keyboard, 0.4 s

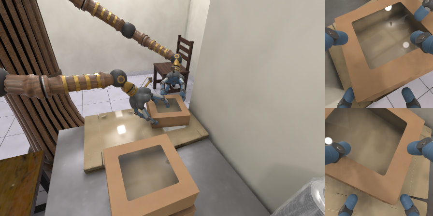R -4 541 713, 63 76 18, 4 20 -98, 135, tips 0 -77 179, 77 0 179, 0 77 179, -77 0 179. L 105 545 884, -7 61 -79, -85 -45 -27, 147, tips 0 84 178, 83 0 179, 0 -83 179, -83 0 179. Camera 661, 4 59 81, 100 -6 0

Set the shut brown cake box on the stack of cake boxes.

R> d10 f3 w16 L> a12 f3 s15
